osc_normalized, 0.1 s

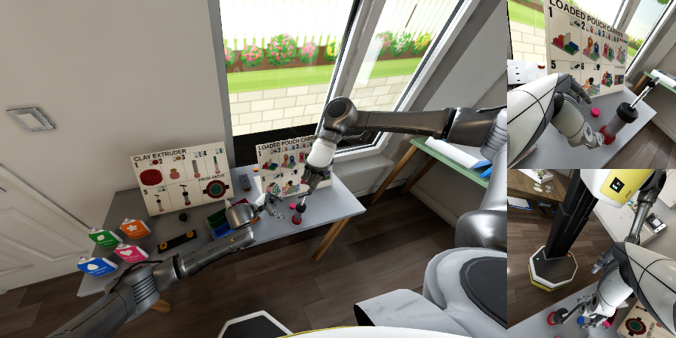R 458 -306 312, 0 0 -100, -65 76 0, 43, tips 12 10 134, 16 91 135, 6 47 80, -11 44 72. L 522 -236 101, -21 -79 -57, -97 25 0, 43, tips 12 -10 134, 17 -91 136, 7 -47 80, -11 -43 71. Camera 136 -21 743, 70 -16 -69, -22 -98 0

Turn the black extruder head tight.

done
